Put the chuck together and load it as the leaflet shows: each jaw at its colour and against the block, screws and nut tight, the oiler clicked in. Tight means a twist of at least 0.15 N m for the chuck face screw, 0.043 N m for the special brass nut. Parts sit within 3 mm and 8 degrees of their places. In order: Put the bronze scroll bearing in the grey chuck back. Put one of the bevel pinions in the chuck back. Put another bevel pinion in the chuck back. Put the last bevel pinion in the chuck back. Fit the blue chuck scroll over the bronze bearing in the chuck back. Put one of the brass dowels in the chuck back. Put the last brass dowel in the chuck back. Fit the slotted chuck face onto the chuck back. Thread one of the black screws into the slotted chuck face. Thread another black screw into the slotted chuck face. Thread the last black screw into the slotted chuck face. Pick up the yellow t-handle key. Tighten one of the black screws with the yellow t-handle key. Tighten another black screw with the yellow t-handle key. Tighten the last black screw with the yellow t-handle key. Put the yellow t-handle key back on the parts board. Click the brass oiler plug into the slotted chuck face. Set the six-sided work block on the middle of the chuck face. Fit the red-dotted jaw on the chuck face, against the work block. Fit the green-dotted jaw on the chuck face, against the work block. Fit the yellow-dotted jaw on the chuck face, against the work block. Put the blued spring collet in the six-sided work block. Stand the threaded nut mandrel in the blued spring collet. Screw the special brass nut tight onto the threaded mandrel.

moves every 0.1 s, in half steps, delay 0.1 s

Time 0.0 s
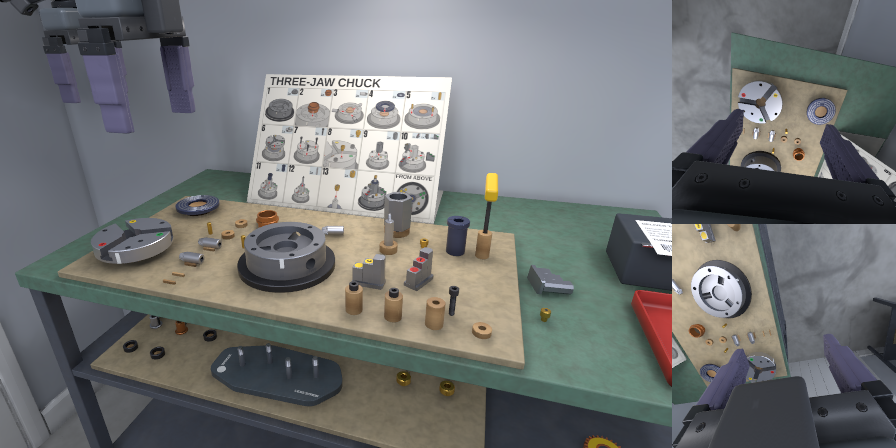C526 R446523373500600500469500405094e360482351 L395526440500600500531500595094e313485475

hold
R485504484 L504510518500492500500
R460512457 L513524545500478500500
R440522437 L518536566500468500500
R434524430 L523544581500460500500
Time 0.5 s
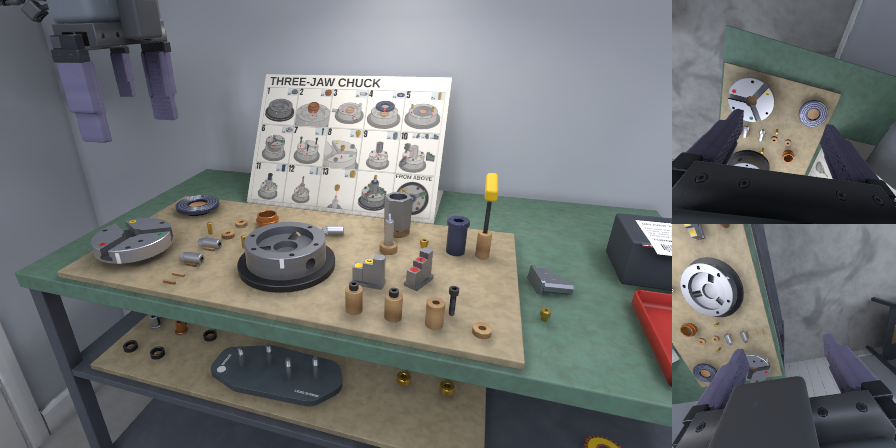C526 R438525365500600500469500405094e352487346 L398531449500600500517500598094e310484470

R433522428 L526546589500456500500
R431522427e423528473 L526546591501456498500
R430524425e419524487 L526548591503458499500e530516460
R429524426e421520500 L525548593502456501500e544522478
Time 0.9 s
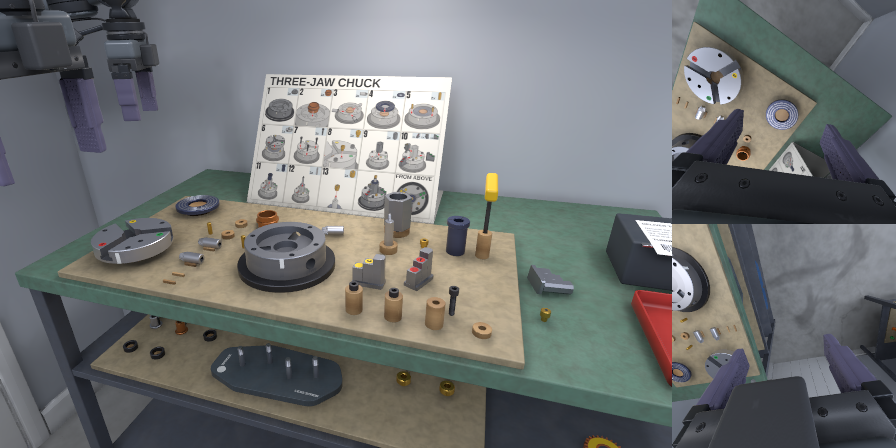C526 R423530348500600500469500405094e335494340 L403541468500600499485501599094e314487457

R431522427e425514506 L525544586503458499500e549522489
R433522428e431510513 L523538575503464499500e547520488
R432524425e435506518 L513526550502476501500e535514492
R431524427e443504526 L507510522e515506499
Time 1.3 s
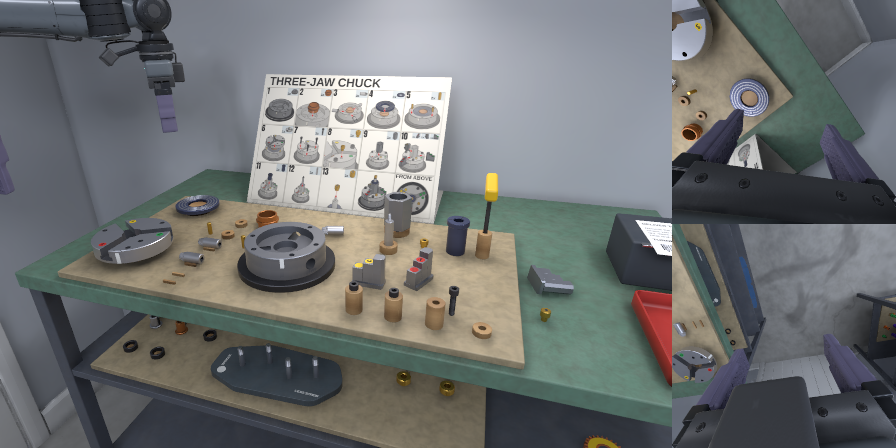C526 R410535334500600500469500405094e323496342 L407549483500600499461501592094e322491454

R429524426e452500531 Le500500504
R429524426e458498527
R431522427
R432522425
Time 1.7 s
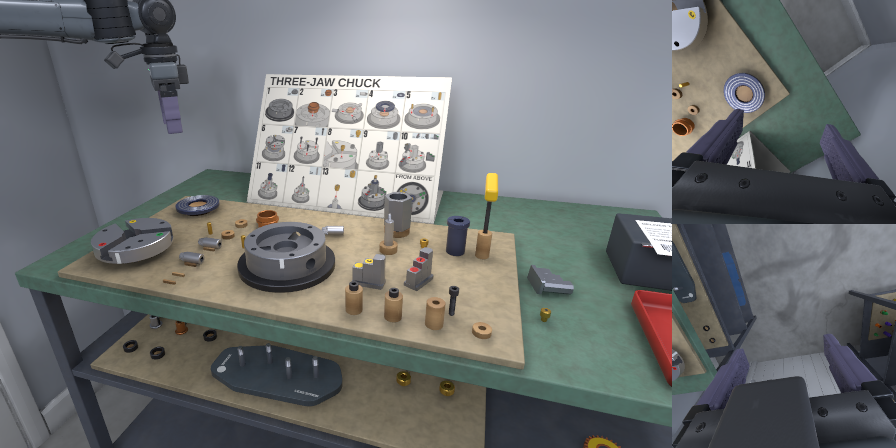C526 R394540318500600500469500405094e311496348 L407550484500600500459500591094e324491453

R431522427
R431522427
R431522427
R432522425
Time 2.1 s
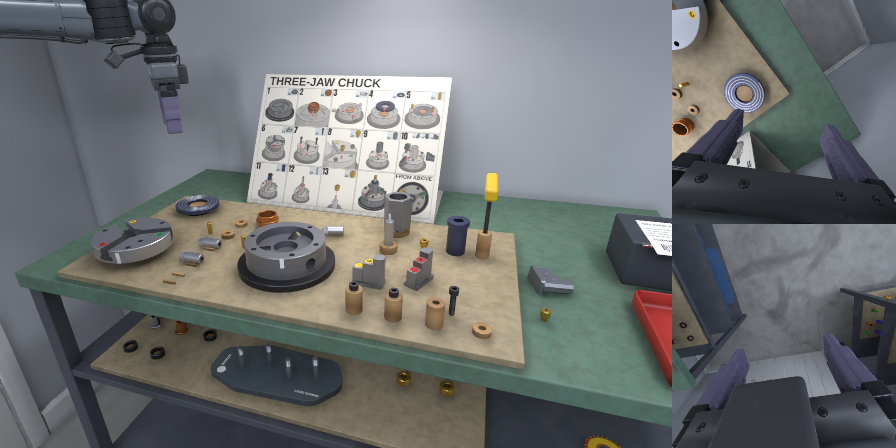C526 R377545299500600500469500405094e306495354 L407550484500600500459500591094e324491453

R434522430
R441520435
R459514455
R484504481
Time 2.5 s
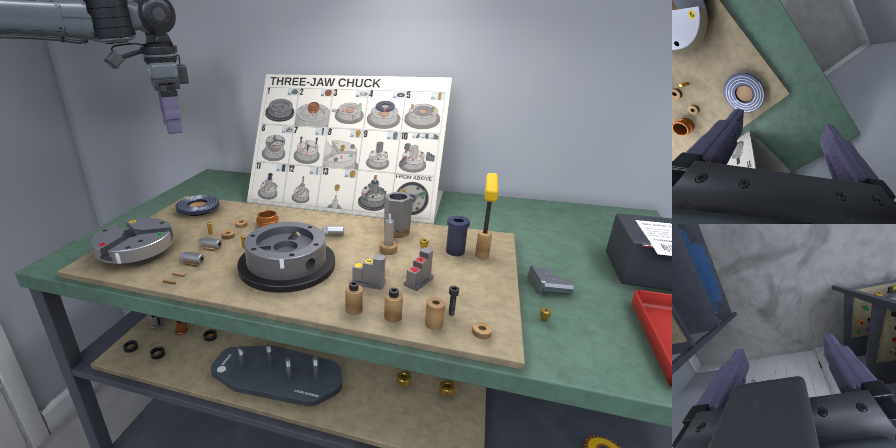C526 R364550286500600500469501405094e308495356 L407550484500600500459500591094e324491453

R497500497
hold
hold
hold
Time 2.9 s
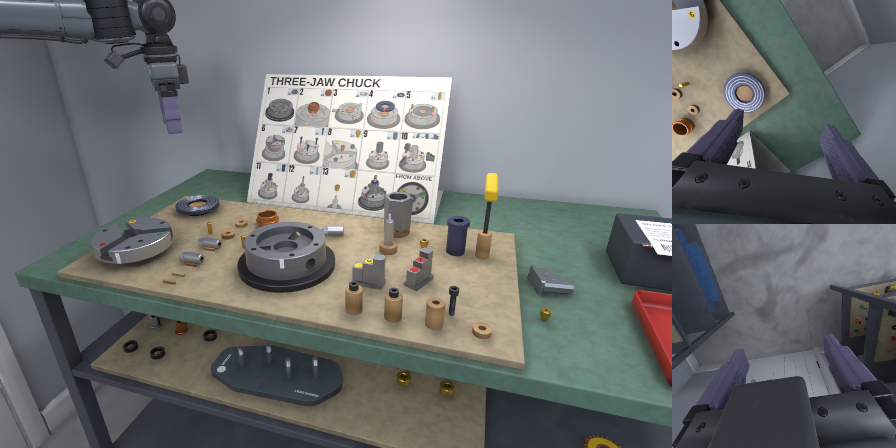C526 R364550285500600500469500405094e307495356 L407550484500600500459500591094e324491453

Le501502513
Le502502522
L501500503e503502520
Le502500511
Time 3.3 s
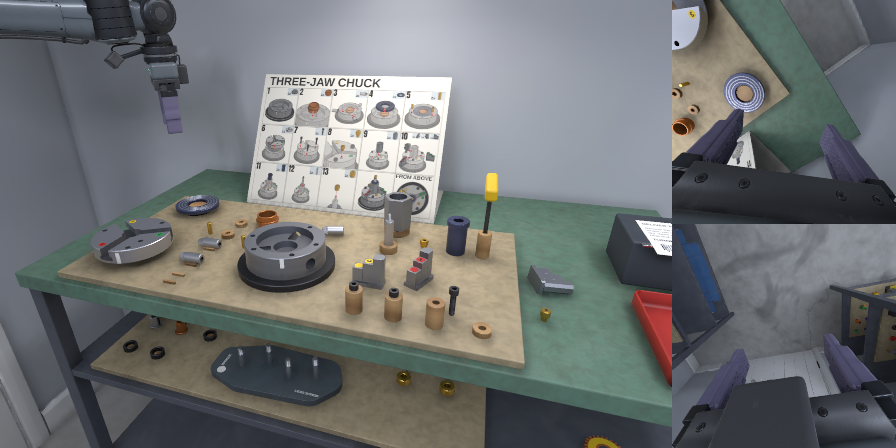C526 R364550285500600500469500405094e307495355 L408550484500600500459500591094e324492457

L500500500
hold
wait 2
B501499502
B503496507
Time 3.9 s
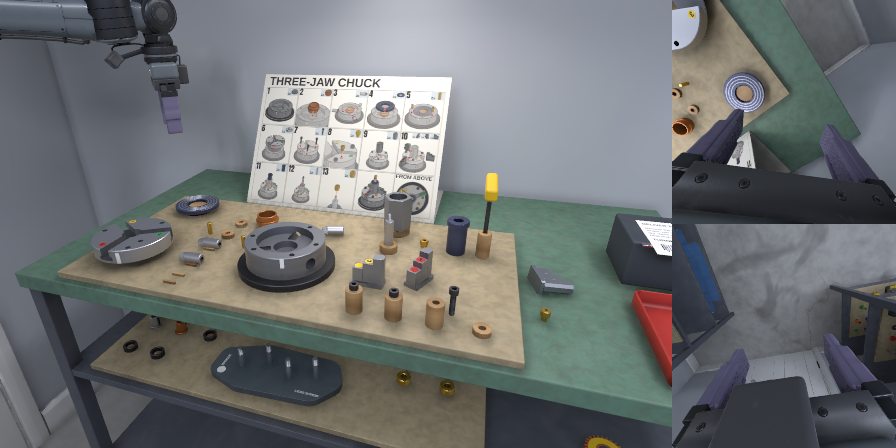C526 R364550285500600500469500405094e307495355 L407550484500600500459500591094e324492457

B506493513
B510489520
B513485527
B516482534
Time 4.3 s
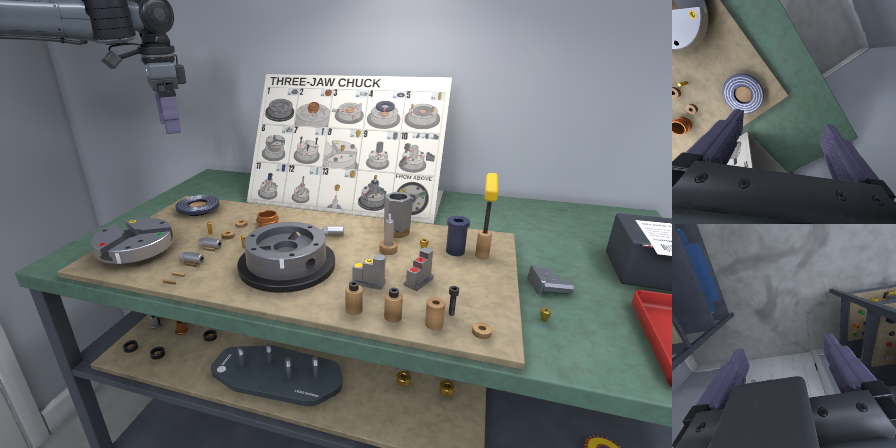C526 R370550284500600500473500404094e311495351 L406550484500600500456500590094e324492454

B519479540
B522476546
B525473551
B528470556
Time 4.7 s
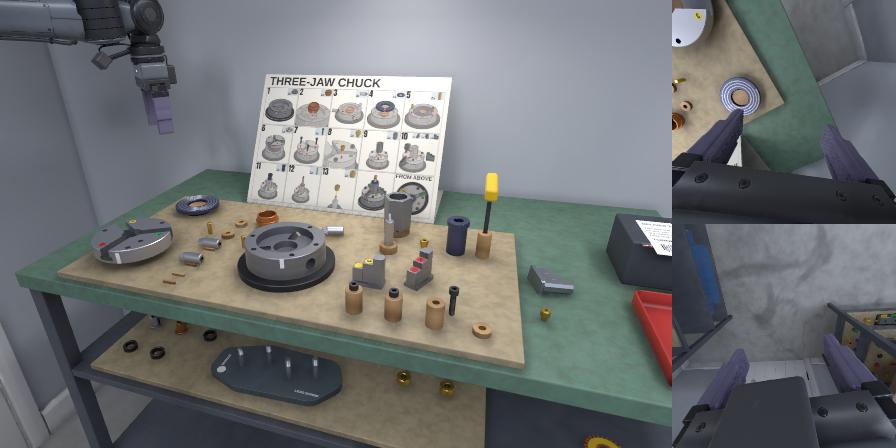C526 R393550278500600500487500401094e327495335 L400550482500600500443500582094e323492438

B530468561
B532466566
B534464570
B536462573
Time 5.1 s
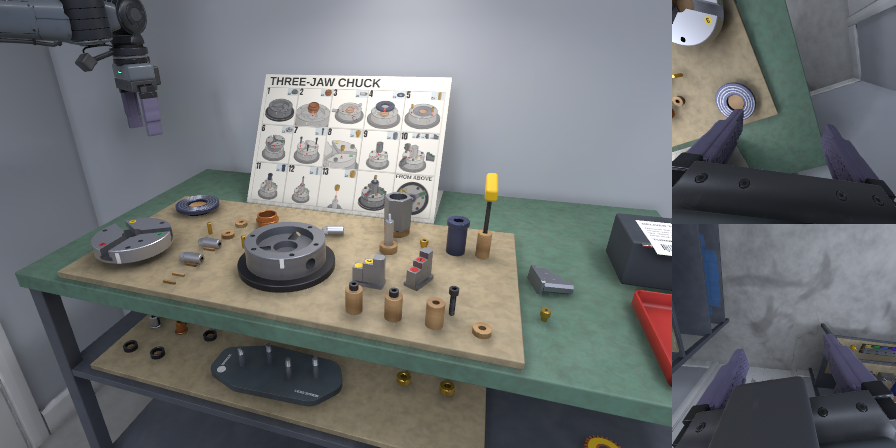C526 R425550276500600500506500400094e350495319 L393550477500600500428500570094e326492419

B538461576
B540460579
B541459581
B541458582
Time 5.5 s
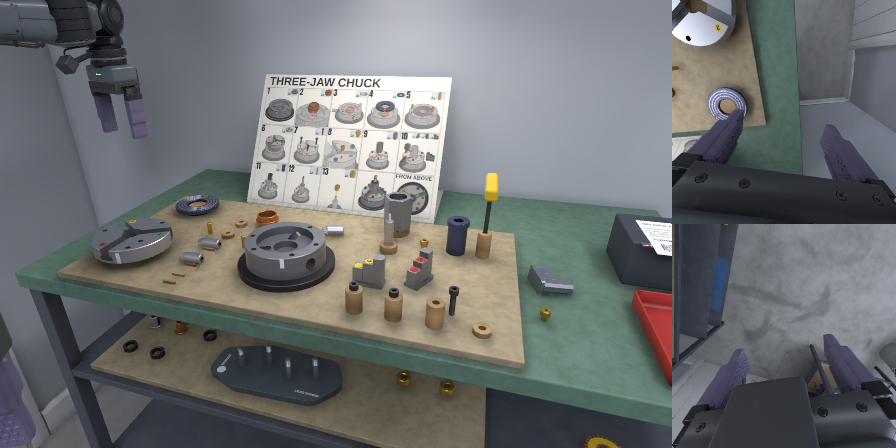C526 R464550282500600500529500404094e382495306 L385550470500600500414500551094e335492397

B541457582
B541457582
B541458582
B541459582
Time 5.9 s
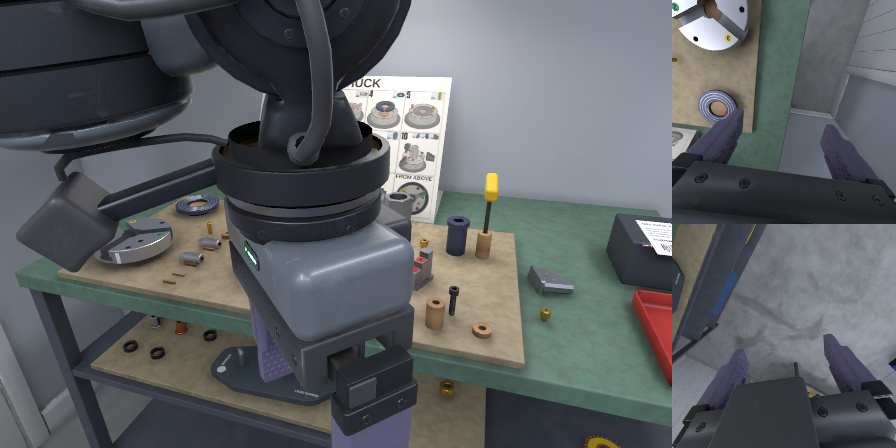C526 R498550296500600500550500413094e409495301 L380550462500600500405500531094e345492382

B540459580
B539460578
B537461576
B535463572
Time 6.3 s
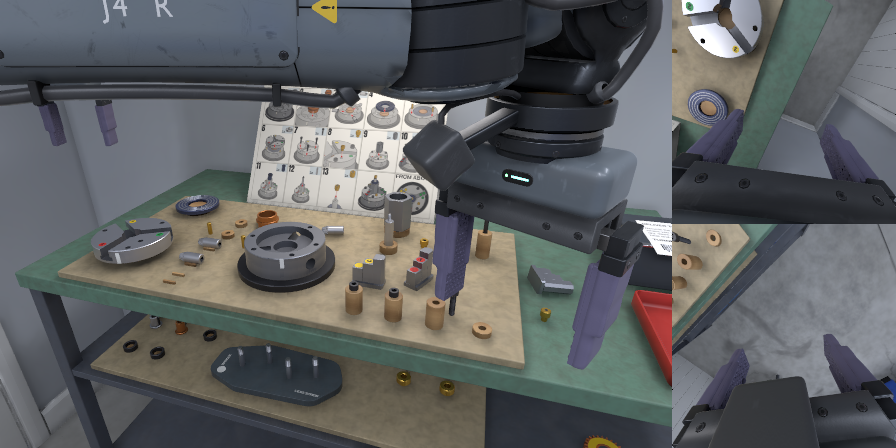C526 R536550324500600500572500430094e452495305 L376550450500600500400500503094e366492362

B534465568
B532467565
B530469561
B527471555
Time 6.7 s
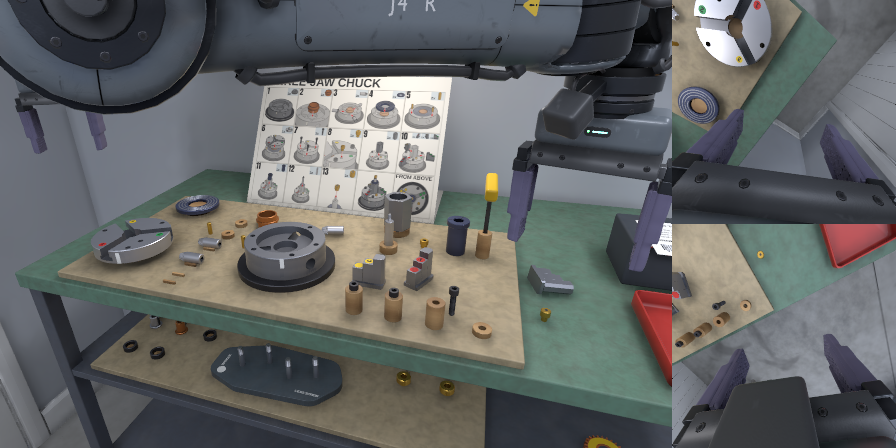C526 R555550348500600500583500445094e473495312 L375550443500600500401500485094e379492355

B524473549
B521476544
B518480539
B515483532
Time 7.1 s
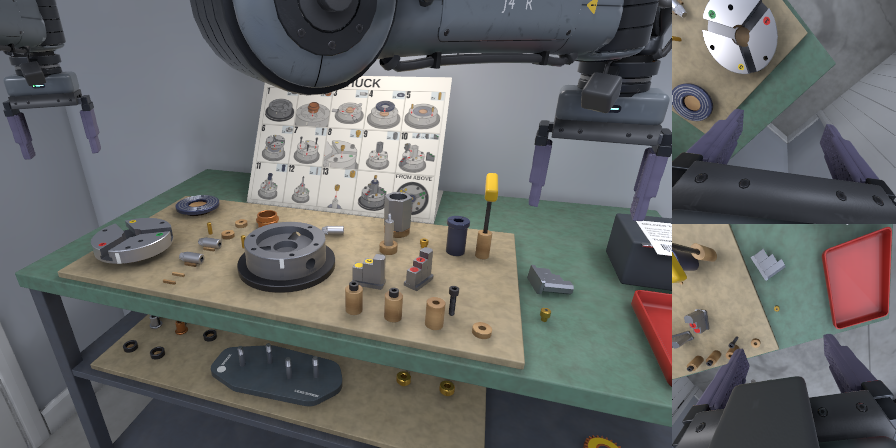C526 R569550370500600500591500459094e493495322 L376550436500600500405500470094e394492350

B512486525
B509490519
B506494512
B502497505
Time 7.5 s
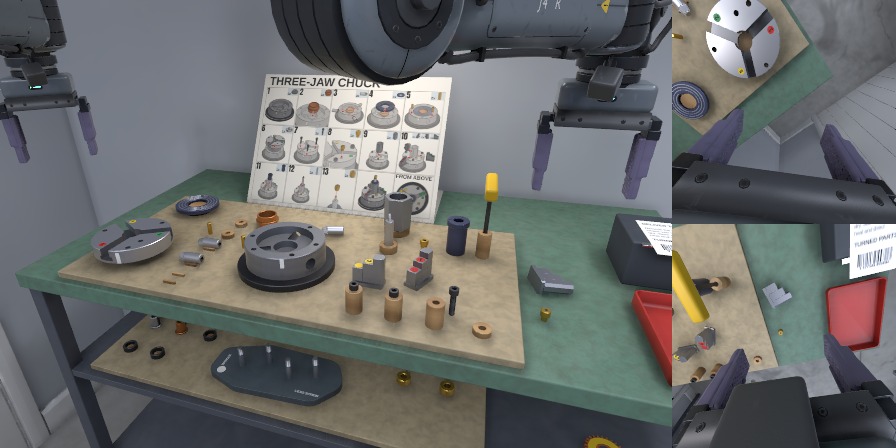C526 R574550383500600500594500467094e503495329 L377550432500600500408500461094e402492348

hold
hold
hold
hold
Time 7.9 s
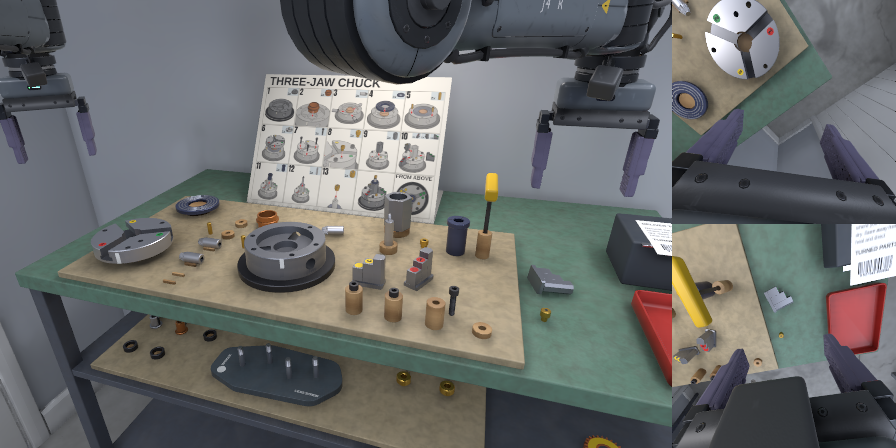C526 R574550384500600500594500467094e503495329 L376550432500600500408500461094e402492348

hold
E495501
E474503
E442508
E410512
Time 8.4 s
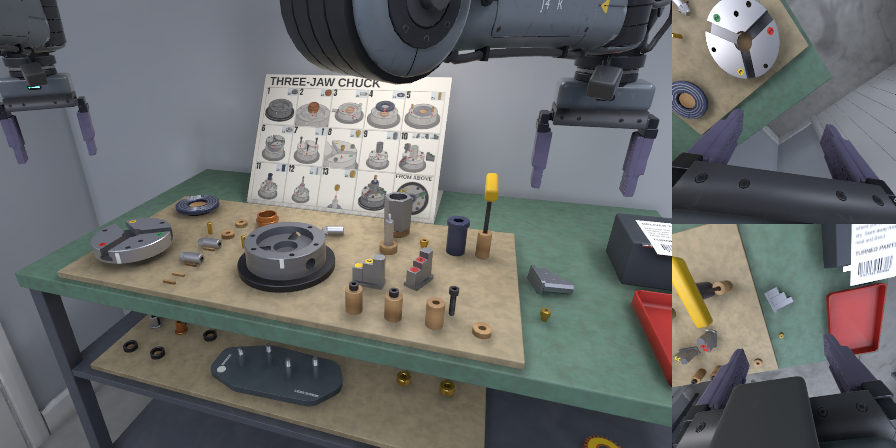C526 R574550384500600500594500467094e503495329 L376550432500600500408500461094e402492348

E391515
E389515
E405513
E437508
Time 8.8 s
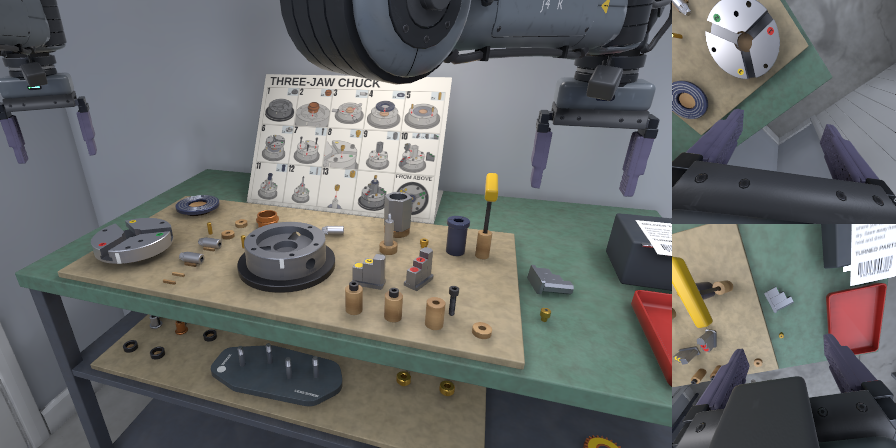C526 R574550384500600500594500467094e503495329 L377550432500600500408500461094e402492348

hold
hold
hold
hold
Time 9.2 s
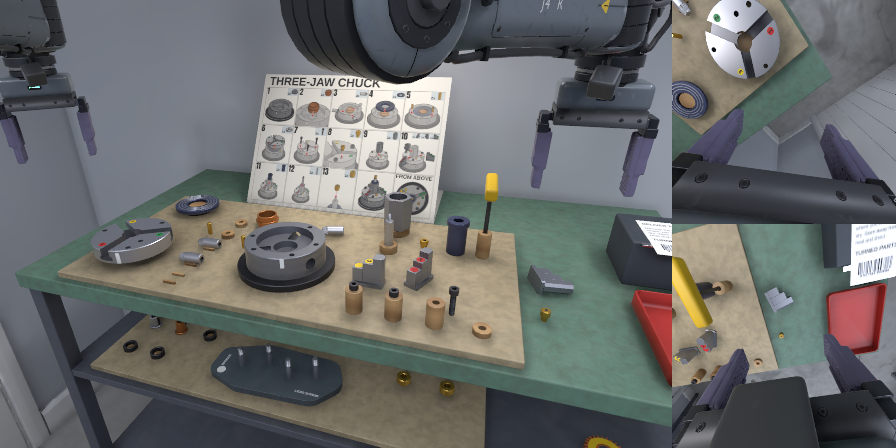C526 R574550384500600500594500467094e503495329 L377550432500600500408500461094e402492348

hold
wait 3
Le510498499
hold
L518500502500498500466e506498494
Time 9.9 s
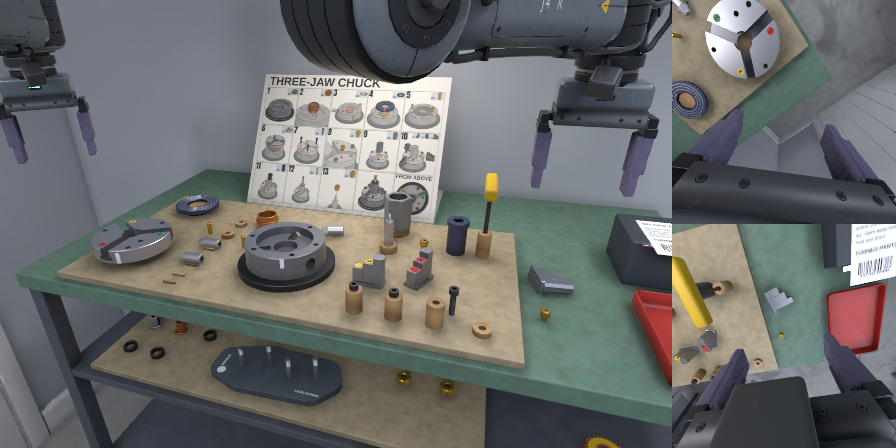C526 R574550384500600500594500467094e503495329 L376550432500600500408500461094e403491348

L548500509500494500500
L579500515500492500500
L597498517500490500500
L608500517500488500500
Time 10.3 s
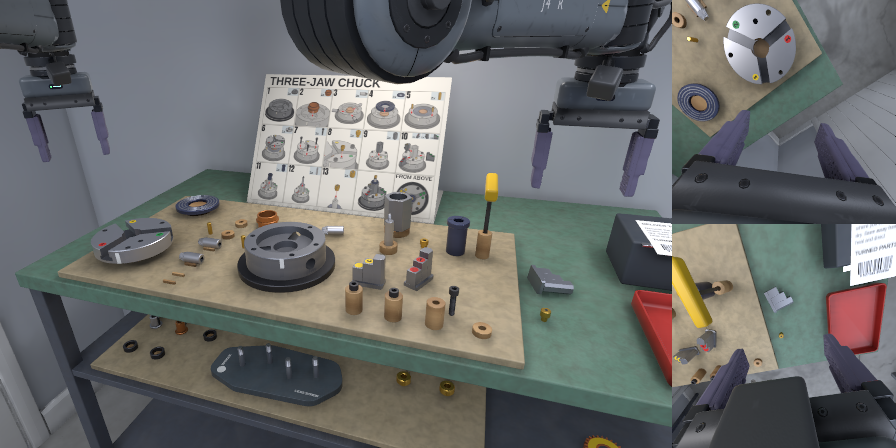C526 R574550384500600500594500467094e503495329 L389550434500600500410500457066e395491347

L612500518500486500500
L613506520501486497500
L611518520501488497500
L608532519499488498500
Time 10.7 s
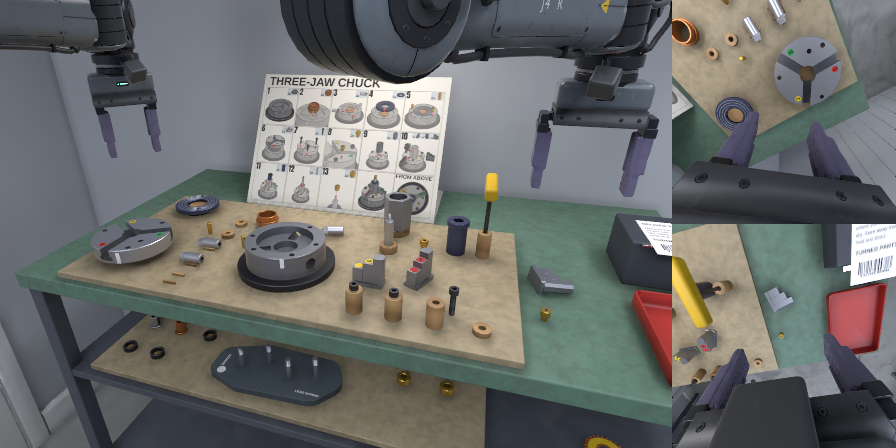C526 R574550384500600500594500467094e503495329 L413551438500600500415500448060e387493356

L601544517500488500500
L597554517502490499500
L595560518501490497500
L594560516499490498500
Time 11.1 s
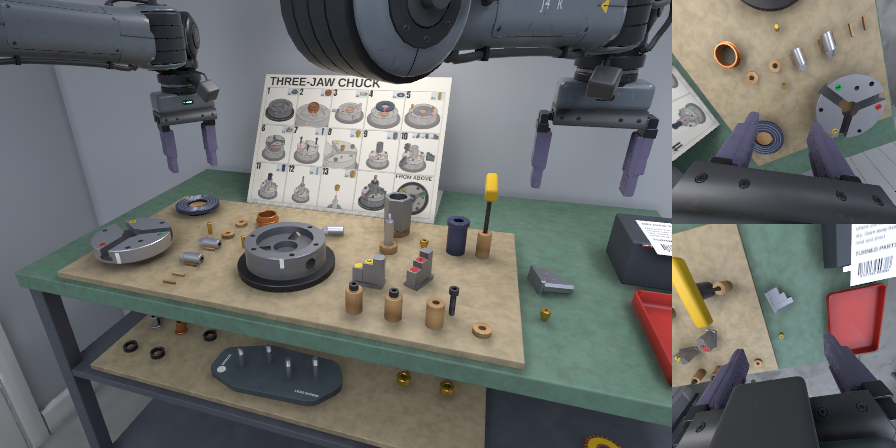C526 R574550384500600500594500467094e503495329 L436562442499600500420500441060e397496367

L594560516500490500500
L588556516502490499500
L579550513502492499500
L551534507500494500500
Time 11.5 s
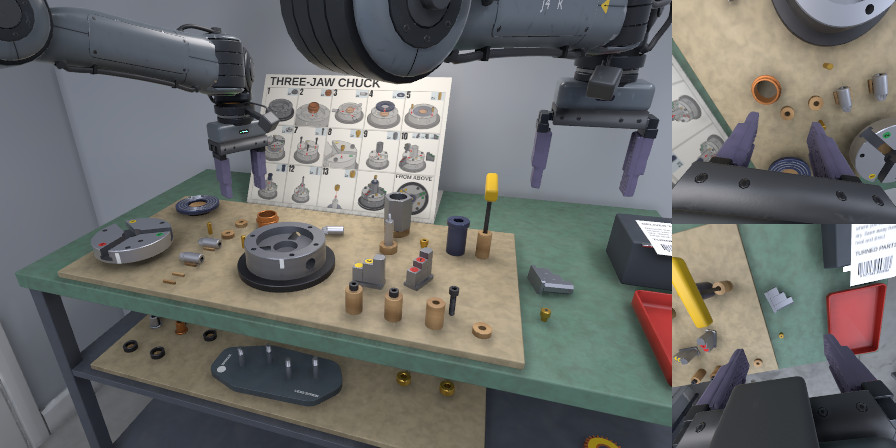C526 R574550384500600500594500467094e503495329 L454573445500600500424500435060e411495373

L522514503
L503502501
hold
hold
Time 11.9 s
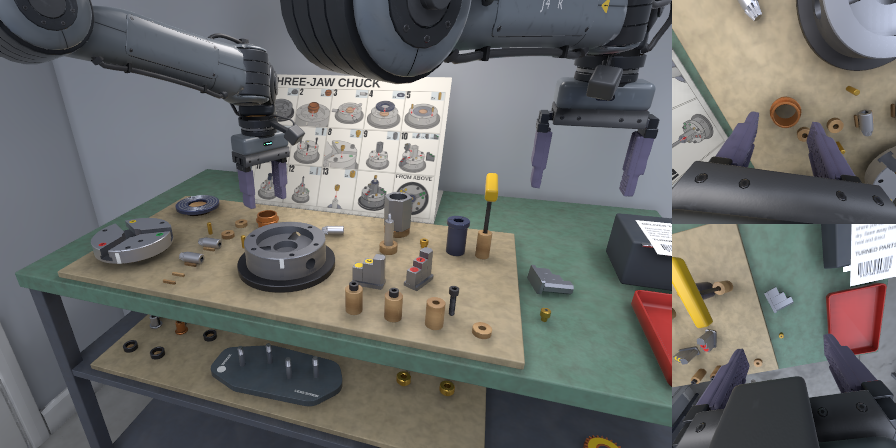C526 R574550384500600500594500467094e503495329 L461578446499600500426499433060e418494376

hold
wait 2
L497500499
hold
hold
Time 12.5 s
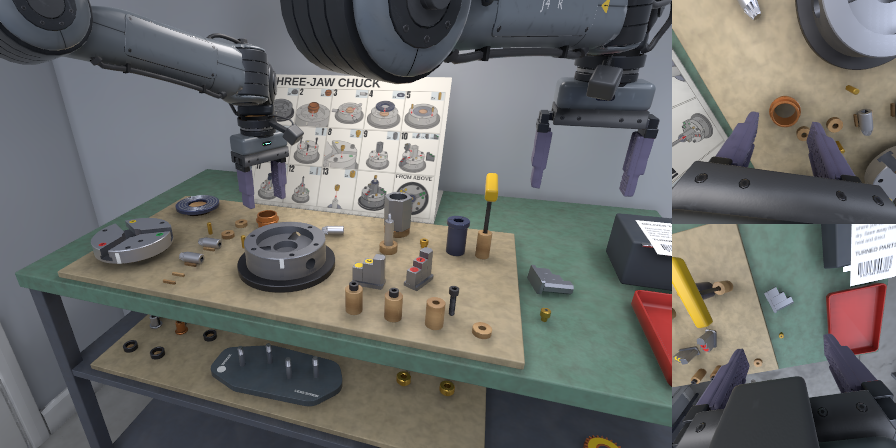C526 R574550384500600500594500467094e503495329 L460578446500600500426499433060e418494376

hold
L505520496
L506538492e506500498
L506536494e498500501
L500526500e499500503
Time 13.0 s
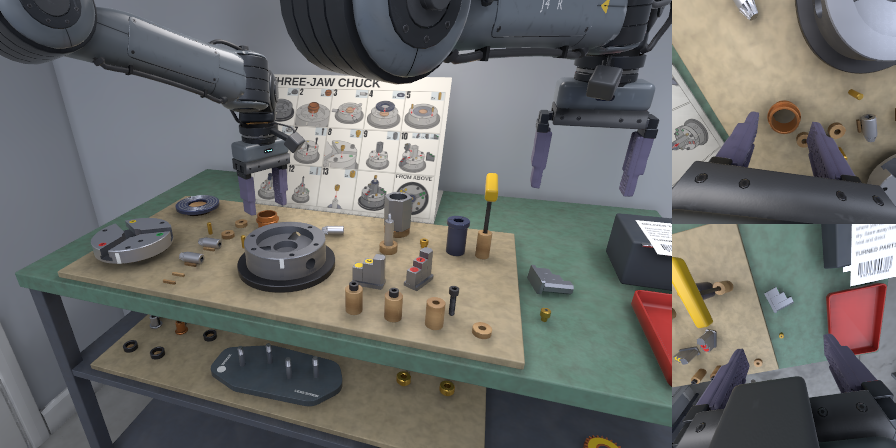C526 R574550384500600500594500467094e503495329 L461583445499600500426499433060e418494376

L501514502e501498502
hold
hold
hold
